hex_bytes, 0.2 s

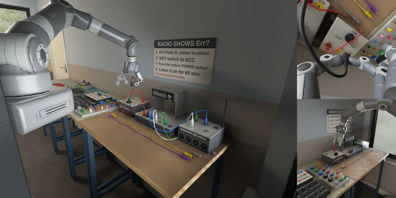R -117 238 1117, -4 97 24, -97 -9 21, 8, tips 0 -18 158, 30 95 176, 0 13 160, -30 105 172. Base. Camera 1323, 0 29 96, 100 -1 0

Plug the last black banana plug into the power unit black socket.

5838E28F58167DB7B9FFF800800800800800800800800800800800800800800800
